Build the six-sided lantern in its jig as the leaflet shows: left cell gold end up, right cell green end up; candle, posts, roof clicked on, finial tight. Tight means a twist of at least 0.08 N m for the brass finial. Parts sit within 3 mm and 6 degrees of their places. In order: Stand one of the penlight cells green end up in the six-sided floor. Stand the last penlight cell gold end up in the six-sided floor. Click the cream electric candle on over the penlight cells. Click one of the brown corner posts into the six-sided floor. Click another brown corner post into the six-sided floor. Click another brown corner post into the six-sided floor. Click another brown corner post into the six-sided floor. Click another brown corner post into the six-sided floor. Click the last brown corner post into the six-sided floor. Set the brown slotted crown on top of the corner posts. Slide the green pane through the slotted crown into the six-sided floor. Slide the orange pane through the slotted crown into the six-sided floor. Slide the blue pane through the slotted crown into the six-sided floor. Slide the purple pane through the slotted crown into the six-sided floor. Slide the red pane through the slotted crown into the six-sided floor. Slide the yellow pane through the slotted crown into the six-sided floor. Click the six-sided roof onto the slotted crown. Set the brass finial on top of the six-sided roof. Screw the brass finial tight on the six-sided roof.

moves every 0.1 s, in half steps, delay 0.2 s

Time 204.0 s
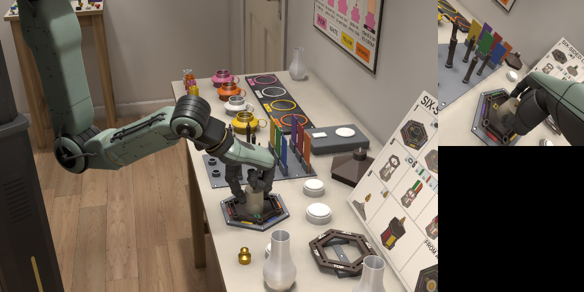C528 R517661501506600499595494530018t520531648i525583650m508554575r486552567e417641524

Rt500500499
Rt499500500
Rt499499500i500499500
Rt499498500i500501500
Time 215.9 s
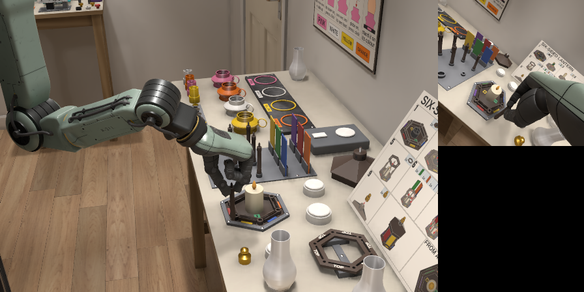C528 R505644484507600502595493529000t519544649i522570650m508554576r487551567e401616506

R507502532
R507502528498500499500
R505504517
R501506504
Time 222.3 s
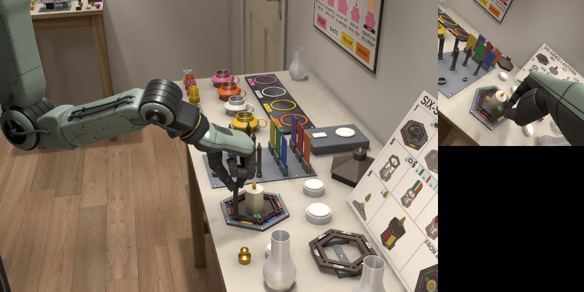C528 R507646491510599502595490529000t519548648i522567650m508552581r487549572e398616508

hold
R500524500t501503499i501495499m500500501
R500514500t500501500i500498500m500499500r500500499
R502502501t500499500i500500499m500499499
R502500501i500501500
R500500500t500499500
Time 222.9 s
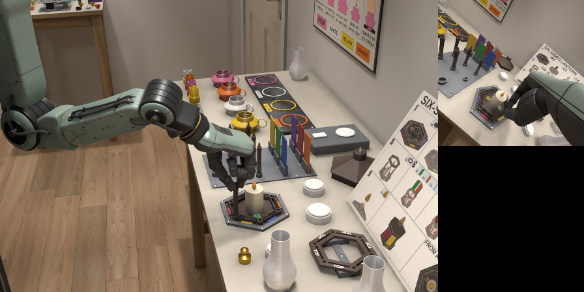C528 R507646491509600502595490529000t519548648i522568650m508553580r487550571e398616508

Rt500499500i500502500
R500496500t500497500i499503500
R500480500t500496500
R501466504i500501500m500500502r500500502
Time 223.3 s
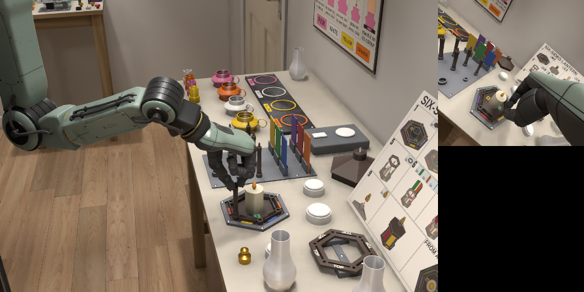C528 R507646491509600502595491529000t519546648i522569650m508552580r487550570e398616508

R500466519500496500500t501495500i500502500m500500506r500499505
R501474539500490500500r500499507
R502486565499486502500t500496501i499503501m500500506r500499506
R503494586499486502500t500497501m500500503r500500504
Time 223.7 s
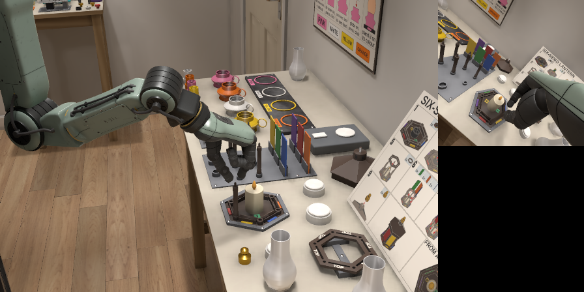C528 R507640493509600502595491530001t519542648i521572650m508552582r487549572e400616507

R503498599500484500500i499502500m499500503
R501500603502484501500m499501502r500500501
R501500604502484501500t500498500i500501500r500500501
R501498603502482501500t500499500i500501500
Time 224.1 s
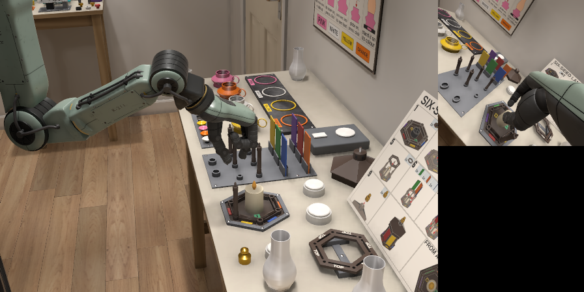C528 R508638510508600502591492540006t519538649i521575650m508552588r487549579e399616507

R501498603502482501500t500498500i500502500
R503500599502484501500i500501500
R501504585502486501500t500498500
R502508565502488501500i499501500
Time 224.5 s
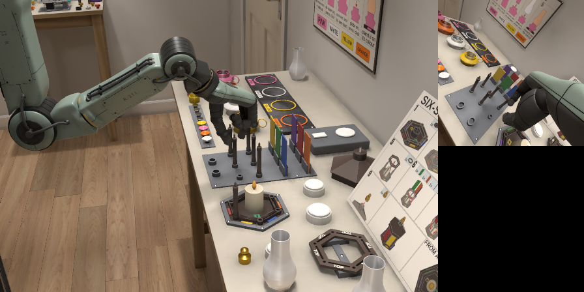C528 R508638533506600502585493552009t519536649i521576650m508553589r487549580e401616508

R501524539503492499500
R501540515503496499500i500501500
R499548502
R501542498
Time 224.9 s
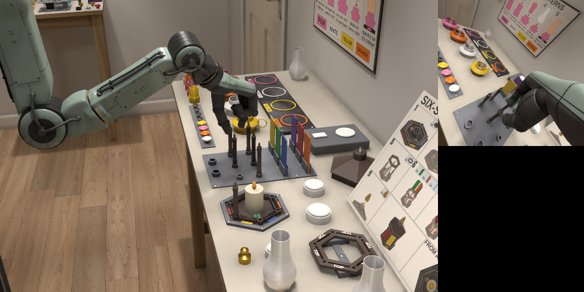C528 R508640548506600503580493559011t519535649i521577650m508553589r487549580e404616509

R501524498
hold
hold
R498500499500498500500
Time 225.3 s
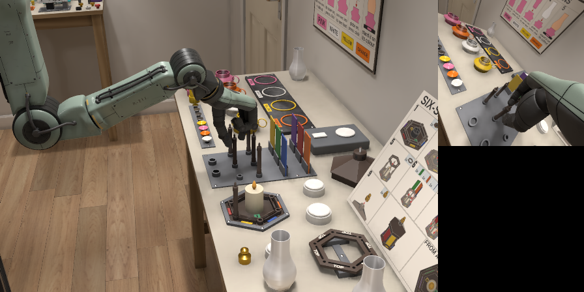C528 R508648548506600504580493559011t519535649i521577650m508553589r487549580e402616508

hold
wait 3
R498500499t501502500i500498500
Rt500506500i500495500
Ri500495500
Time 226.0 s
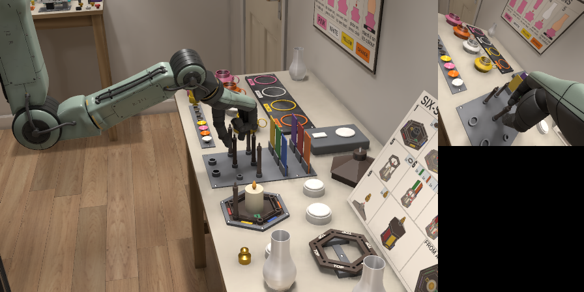C528 R508649548506600504580493560011t519535649i521577650m508553589r487549580e402616508

Rt500505500i500494500
Rt500505500i500494500
Rt500505500i501494500
Rt500501500i500498500
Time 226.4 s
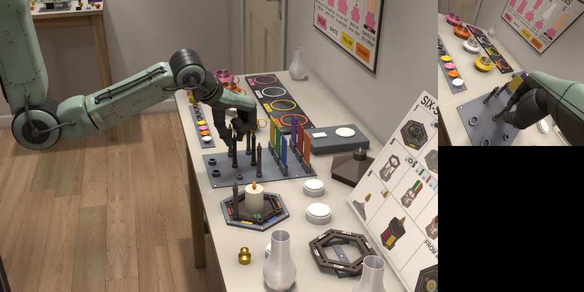C528 R508649548506600504580493560003t519540649i521572650m508553589r487549580e402616508

Rt501504498i501495498r500500499
Rt501508497i501491497m501500496r500500496
Rt501510497i502491497
R500496500t501510497i502491497m500500496r500500496
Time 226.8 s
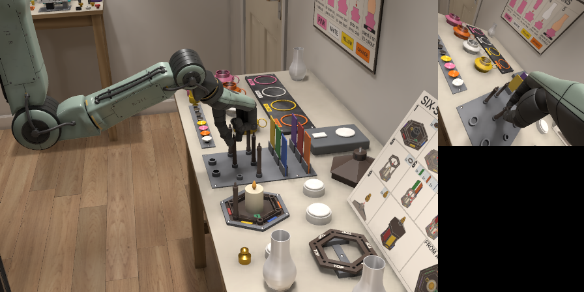C528 R508648548506600504580493560000t519542649i521569651m507553589r487549579e402616508

R500480500i502490497m500500496r500500497
R501458498500502500500t501510497m500500496r500500497
R500434494500508500500m500500496r500501497
R504416484500516500500m500500496r500501497
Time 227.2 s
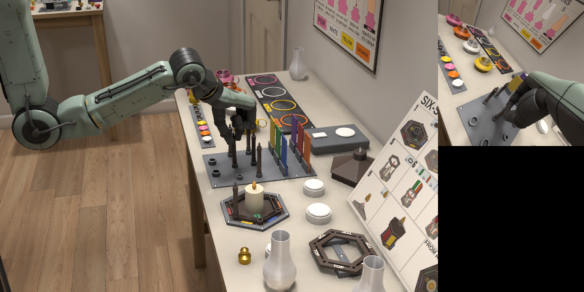C528 R508647548506600504580493560000t519543648i522568650m508553584r487549574e402616508

R508418460500520500500r500501497
R513434435499522502500m500500497r500501497
R518458415499520502500m500501497r500501497
R522480404500518500500
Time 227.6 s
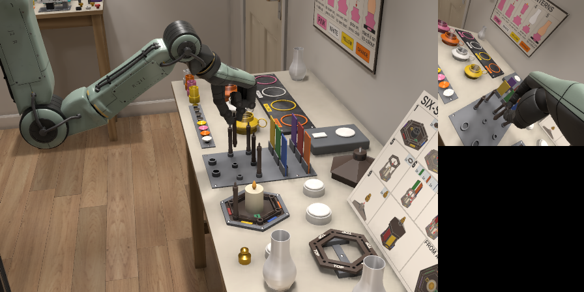C528 R508631543507600504585492552000t519543648i522568650m508553579r487550571e406615509

R522496399500518500500
R520500399497518501500
R520500399497518501500
R522500399498518499500
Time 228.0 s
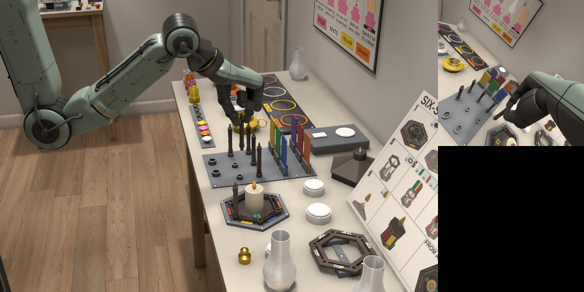C528 R513625523507600503592492538000t519543648i522568650m508554576r487551568e410615507

R522502399498518499500
R520506403498516499500
R517526417500518500500
R515546435497520501500
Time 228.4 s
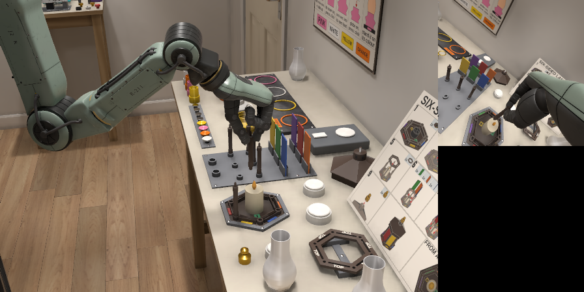C528 R516625504507600502596493527000t519543648i522568650m508554576r487551568e414615504

R508552465497514501500
R502546488498508499500
R498528499
R499510502
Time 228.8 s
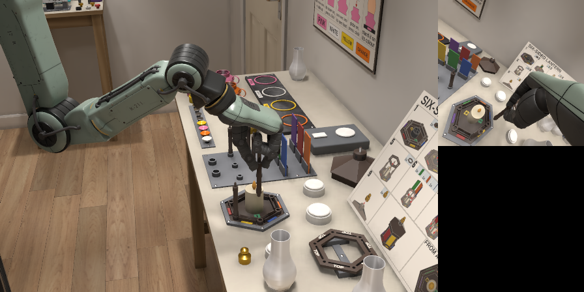C528 R520633486506600502599493514000t519543648i522568650m508554576r487551568e414614502

Rt502510497m500500499r500501500
hold
hold
hold
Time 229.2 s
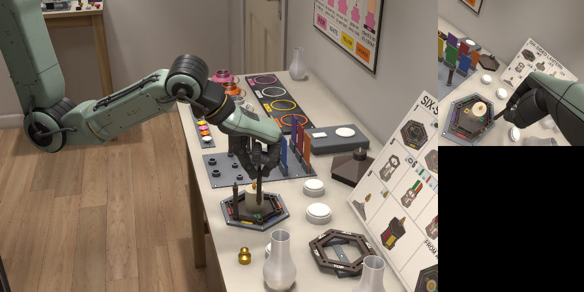C528 R520636486507600501599493512000t519543648i522568650m508554576r487551568e412615503

hold
R498516499499500497500
R499534497499500496500
R501540498
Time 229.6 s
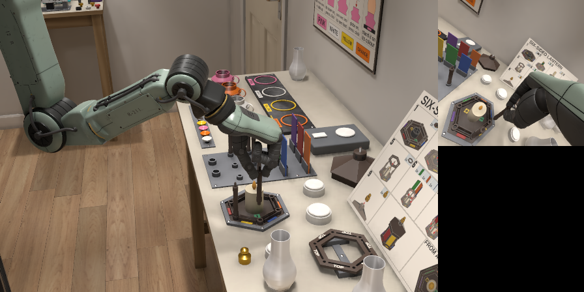C528 R520637486507600501599493512000t520543648i522568650m508554575r487552568e412615503

R500534500
R500522500
R500512500
R500508500
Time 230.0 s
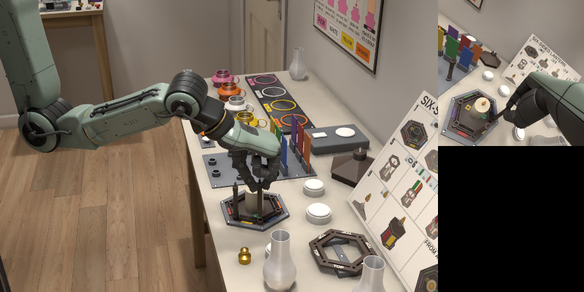C528 R520645486509600501599491512000t520543648i522568650m508554575r487552568e408615504

R499508502
R499506502
R500506500
hold
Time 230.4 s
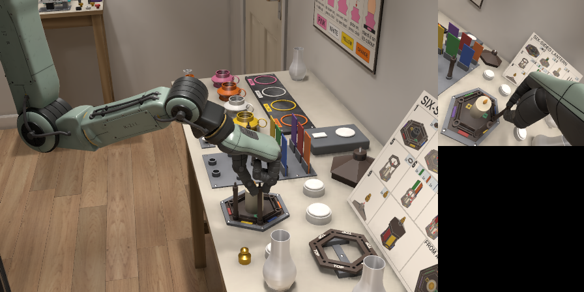C528 R520647486509600501599491512000t520543648i522568650m508554575r487552568e408615504

hold
hold
R500504500t503511497i501489496
R500506500t502508498i501491497
R500504500t500503499i500497499
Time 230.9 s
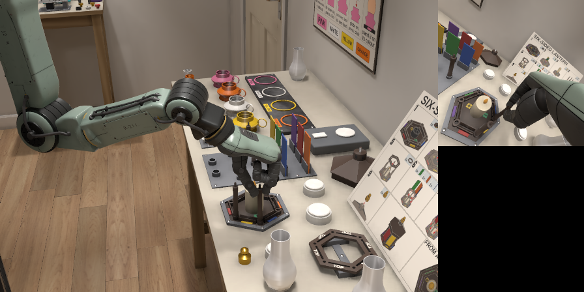C528 R520647486509600501599491512000t520543648i522568650m508554575r487552568e407615504

R500504500t499500500i500501500
Rt499500500
Rt500499500i501501500
hold
